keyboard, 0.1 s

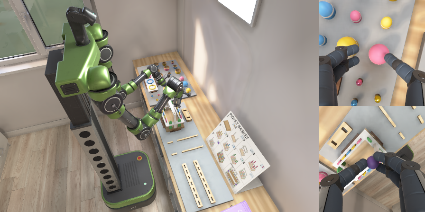R 64 1034 1020, -1 100 -4, -40 -4 -92, 10, tips 0 -15 144, 12 11 146, -12 13 147. L -8 1203 1395, 39 87 29, 40 12 -91, 43, tips 0 31 145, 12 -30 146, -12 -29 146. Base. Camera 2070, -5 71 70, 100 7 0

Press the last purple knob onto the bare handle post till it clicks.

R> a1 f9 s1 x10
